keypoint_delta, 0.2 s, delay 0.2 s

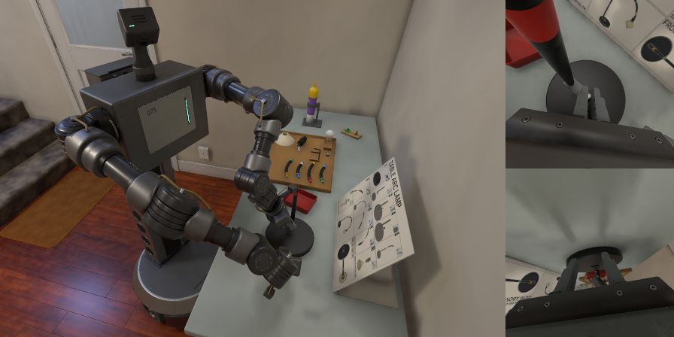R 105 811 550, 17 75 64, -97 0 26, 44. L 144 794 684, 53 84 13, 25 -1 -97, 8. Base. Camera 863, 0 62 79, 100 0 0

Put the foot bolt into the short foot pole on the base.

R500500500 L501510500497500511501499495
